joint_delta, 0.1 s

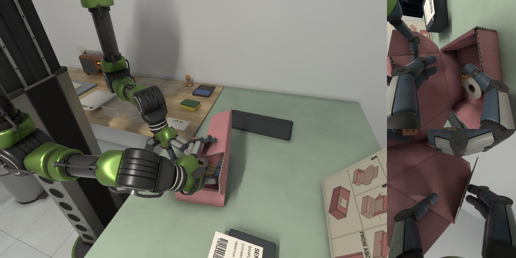R joints 5 -9 112 34 -63 -96, 525 -79 190, 41 89 -18, -51 39 77, 54, tips 0 -35 145, 12 37 146, -12 35 147. L joints -43 -10 114 -4 -88 15, 441 -60 113, 74 -38 -55, -49 25 -84, 54, tips 0 35 146, 12 -36 147, -12 -35 147. Torso joints 701. Base. Camera 580 -496 588, -21 78 -59, 97 23 -4

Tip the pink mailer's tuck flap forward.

R500503499498492510503t500495501i500496501m500500500 L499496494499514504513t500513500i500500500m500500500 B500500500
